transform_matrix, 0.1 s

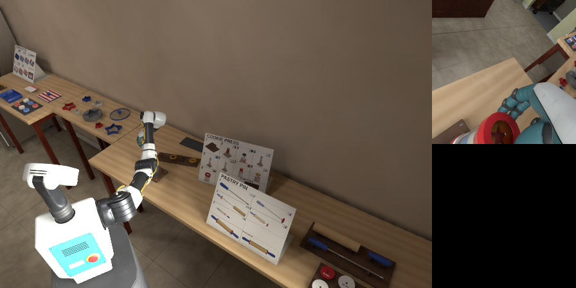R 602 -404 235, 0 -1 -100, 61 79 -1, 51, tips 15 15 124, 24 80 125, 5 81 125, -10 40 63, -21 40 57. Base. Camera -851 -254 1380, 71 -29 -64, -42 -91 -6
matrix: -0.793 0.609 0.001 0.602 0.609 0.793 -0.007 -0.404 -0.005 -0.005 -1.000 0.235; gripper: 0.051; thumb: 0.015 0.015 0.124; index: 0.024 0.080 0.125; middle: 0.005 0.081 0.125; ring: -0.010 0.040 0.063; little: -0.021 0.040 0.057
base: 0.000 0.000 0.000

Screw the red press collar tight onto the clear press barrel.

matrix: -0.724 0.690 -0.001 0.603 0.690 0.724 -0.006 -0.404 -0.004 -0.005 -1.000 0.229; gripper: 0.036; thumb: 0.019 0.056 0.111; index: 0.022 0.057 0.120; middle: 0.006 0.058 0.118; ring: -0.010 0.040 0.061; little: -0.021 0.040 0.055
